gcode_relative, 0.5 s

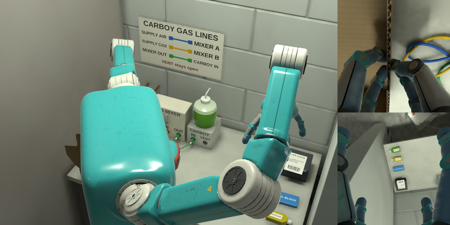R 362 -211 708, 0 0 -100, 0 100 0, 126, tips 0 -73 123, 72 0 123, 0 72 123, -72 0 123. L -17 443 57, -1 -1 -100, -17 99 -1, 2, tips 0 -1 120, 15 0 123, 0 -16 123, -9 0 121. Base. Camera -12 -948 1426, 12 77 -63, 99 -16 -2

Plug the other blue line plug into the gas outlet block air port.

T2 G91 G1 X33.7 Y-19.7 Z-1.5 A0.4 B-0.1 C5.4 S0.3
